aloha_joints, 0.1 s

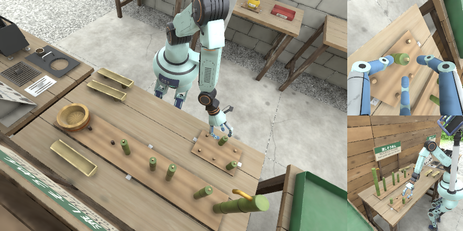R joints -39 34 122 135 25 -107, 340 419 116, 20 63 -75, 94 10 33, 54, tips 0 -35 147, 30 18 147, -30 17 146. Torso joints 277. Base. Camera 828 215 891, -53 -9 -84, -34 94 11
[-0.684, 0.598, 2.138, 2.348, 0.431, -1.861, 0.38, 0.000, -0.035, 0.147, 0.030, 0.018, 0.147, -0.030, 0.017, 0.146, 0.277, 0.000, 0.000, 0.000]

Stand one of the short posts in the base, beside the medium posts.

[-0.696, 0.641, 2.102, 2.377, 0.433, -1.881, 0.36, 0.000, -0.032, 0.147, 0.028, 0.016, 0.147, -0.027, 0.016, 0.146, 0.277, 0.000, 0.000, 0.000]
